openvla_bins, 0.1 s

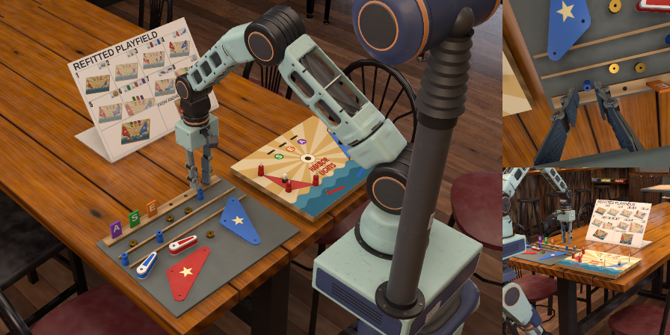R -132 29 1725, 1 79 61, -69 44 -57, 30. Base. Camera 1154, 0 -79 -61

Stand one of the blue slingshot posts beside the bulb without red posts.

128 129 129 128 128 128 55 128 128 128
